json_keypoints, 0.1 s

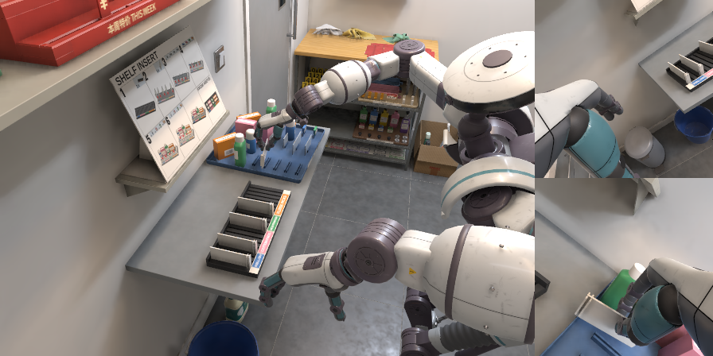R 791 -266 98, 17 3 -98, 97 18 18, 0, tips 22 50 153, 31 67 154, 6 67 155. L 438 505 262, 0 0 -100, -100 0 0, 119, tips 22 14 152, 30 -130 154, 6 -130 154. Base. Camera 342 1014 972, 26 -75 -61, -95 -33 0
{"right": {"points": [769.9, -269.6, 216.1, 781.2, -267.8, 96.2, 800.5, -264.2, 99.8], "thumb": [21.7, 49.6, 152.8], "index": [30.6, 67.1, 154.0], "middle": [6.2, 67.3, 154.8]}, "left": {"points": [438.2, 505.7, 382.4, 368.7, 505.4, 262.4, 507.7, 505.5, 262.4], "thumb": [21.5, 13.7, 151.9], "index": [29.9, -129.7, 153.6], "middle": [5.8, -130.2, 154.5]}, "base": [0.0, 0.0, 0.000]}

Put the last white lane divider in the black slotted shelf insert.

{"right": {"points": [734.8, -250.3, 221.3, 744.1, -246.4, 101.3, 762.5, -239.3, 104.6], "thumb": [24.4, 72.2, 144.1], "index": [29.5, 53.5, 148.3], "middle": [6.6, 58.4, 150.8]}, "left": {"points": [438.6, 505.8, 382.1, 369.0, 505.6, 262.2, 508.0, 505.7, 262.1]}, "base": [0.0, -0.1, 0.000]}
